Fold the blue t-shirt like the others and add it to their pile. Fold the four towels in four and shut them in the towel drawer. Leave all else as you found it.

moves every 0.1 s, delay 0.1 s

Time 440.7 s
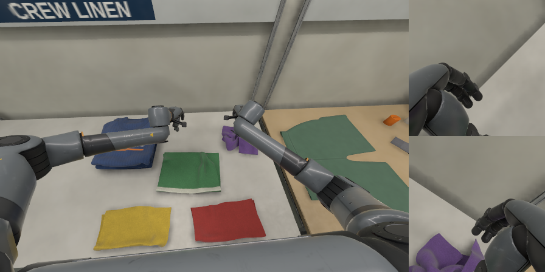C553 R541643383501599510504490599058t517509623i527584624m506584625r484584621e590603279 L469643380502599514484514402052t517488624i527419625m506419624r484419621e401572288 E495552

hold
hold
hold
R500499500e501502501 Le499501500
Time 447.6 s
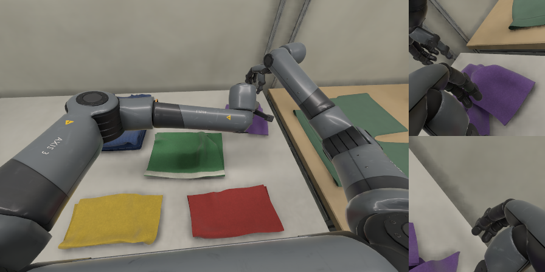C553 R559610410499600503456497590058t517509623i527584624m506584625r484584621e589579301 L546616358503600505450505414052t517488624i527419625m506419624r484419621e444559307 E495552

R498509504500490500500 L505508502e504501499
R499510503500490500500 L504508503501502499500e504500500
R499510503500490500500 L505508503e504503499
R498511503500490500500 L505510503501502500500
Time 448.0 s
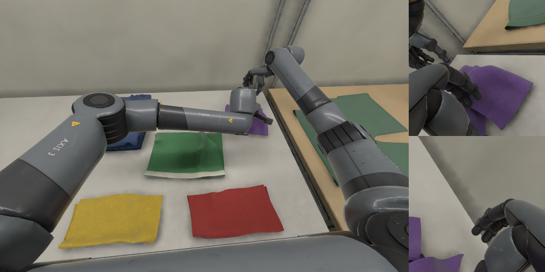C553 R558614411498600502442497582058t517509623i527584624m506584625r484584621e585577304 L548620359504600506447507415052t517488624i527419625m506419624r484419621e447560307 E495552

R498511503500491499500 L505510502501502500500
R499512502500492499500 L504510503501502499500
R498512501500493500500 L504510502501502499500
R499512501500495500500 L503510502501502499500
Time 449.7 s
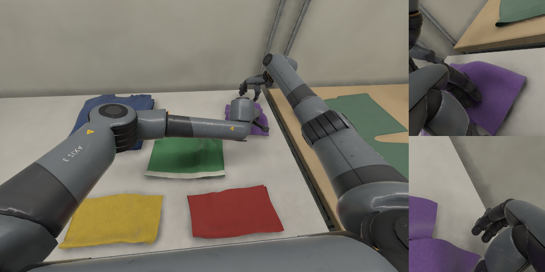C553 R558627413498600501429498570058t517509623i527584624m506584625r484584621e575574310 L551629361505600507443509418052t517488624i527419625m506419624r484419621e450566305 E495552

R500509501 L500503500
R500507501 L500503500
R500504500t500501500 L499502500499499501500
R500503500
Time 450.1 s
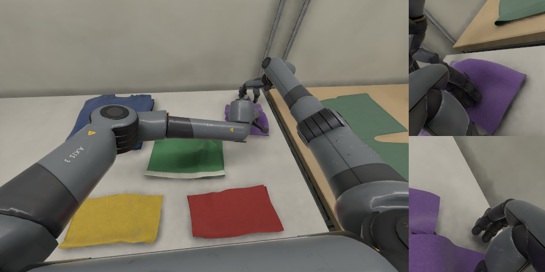C553 R558631414498600501429498570058t517509623i527584624m506584625r484584621e573573310 L551630360505600507443509418052t517488624i527419625m506419624r484419621e451566305 E495552

L500500500500500500500
hold
L500501500m500499501
hold
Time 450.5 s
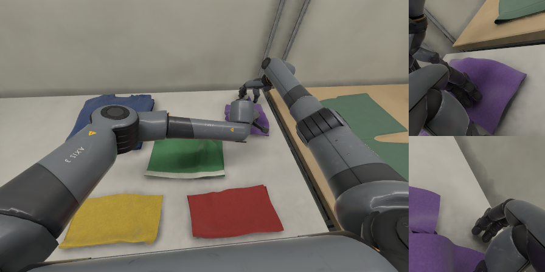C553 R558631414498600501429498570058t517510623i527584624m506584625r484584621e573573311 L551630360505600507444508418053t517488624i527419625m506419625r484419621e451566305 E495552

R500501500
Rt499501501
L500501500
hold
Rt500501500 Lm500501500
hold
Lm500501499
L500501501
R500502500 L500502501
R500503500 L500503500
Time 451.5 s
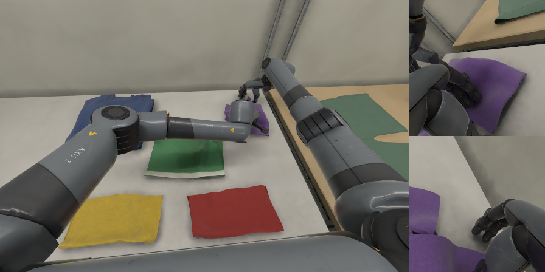C553 R558631414498600501429498570057t516510624i527584624m506584625r484584621e573573311 L551631361505600507444508418052t517488624i527419625m506419624r484419621e451567305 E495552

L500503500
R500503500 L500503500
Rt500501499 L500503500
L501503501
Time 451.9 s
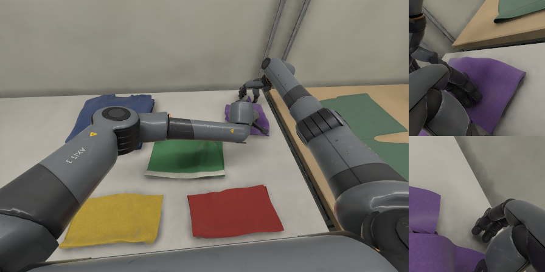C553 R558631414499600501429498570057t516510624i527584624m506584625r484584621e573573311 L551631361505600507444509418053t517488624i527419625m506419624r484419621e451567305 E495552

R500504501 L501503501m500500501
Rt501501500 L500503500i500501501
Lm500499501
L500504500
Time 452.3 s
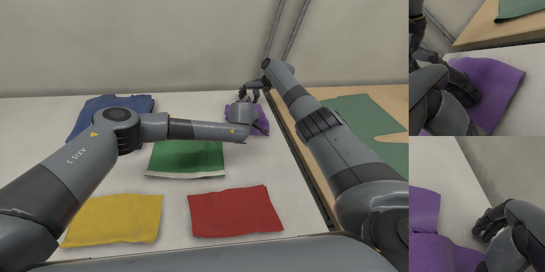C553 R558631414499600501429498570058t517510623i527584624m506584625r484584621e572573311 L551631361505600507444509418052t517488624i527420625m506419625r484419621e451567305 E495552

R500504500
Rt501501501
Li500500499
Lm500499500
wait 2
R500505501499500499500 L500504500500500500500
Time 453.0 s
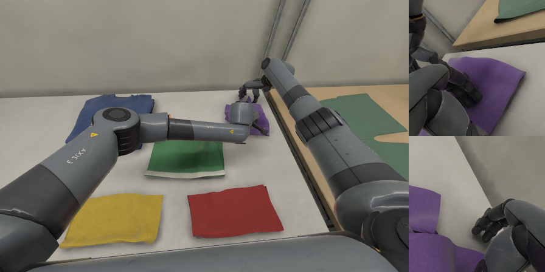C553 R558631414499600501429498570057t517510624i527584624m506584625r484584621e572573311 L551631361505600508444509418052t517488624i527419624m506419624r484419621e451568305 E495552

R499506501498500498500 L500505500501500499500
R499506501497500497500
R497506500496499497500 Li500500501m500499501
R497505500
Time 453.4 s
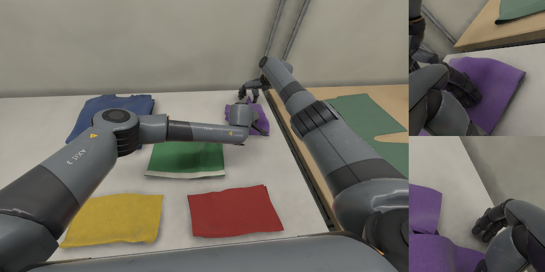C553 R558632414503600497428504570057t516510624i527584624m506584625r484584621e565567315 L551632361506599509444511418052t517488624i527419625m506419624r484419621e450568305 E495552

R500505500499500499500
hold
hold
R501505501 Li500500499
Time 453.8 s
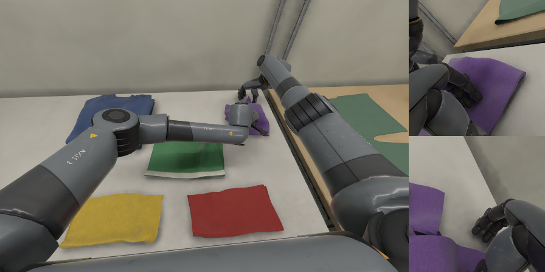C553 R558632414505600496428506570057t517511624i527584624m506584625r484584621e564566315 L551632361506599509444511418052t517488624i527419625m506419625r484419621e450568305 E495552

L500505501
hold
Rt502499500
hold
Lt501499500
hold
Rt500505500i499495500m500495500r500495500 Lt500495500i500505501m500505500r500505500
hold
